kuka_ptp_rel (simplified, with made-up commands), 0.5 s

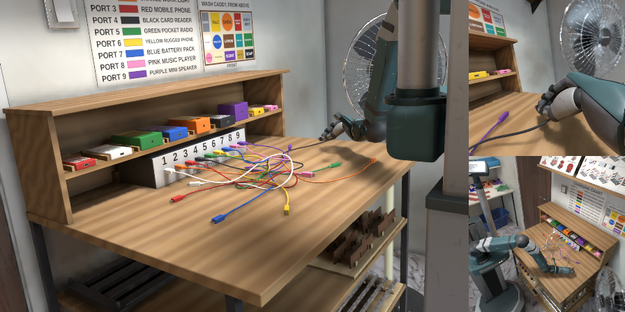R joints -51 72 87 -56 53, 489 585 823, 7 85 -53, 93 13 33, 0, tips 17 40 123, 23 50 124, 7 57 126. Torso joints 645. Base. Camera -692 8 1117, 75 61 -25, 61 -79 -8

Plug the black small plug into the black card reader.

PTP_REL {A1 -4.30, A2 -8.91, A3 12.15, A4 -3.20, A5 -0.01}
SET_thumb({thumb_x 0.9, thumb_y 1.7, thumb_z -0.8})
SET_index({index_x -0.6, index_y -1.7, index_z -0.2})
SET_middle({middle_x -0.1, middle_y -1.4, middle_z -0.4})
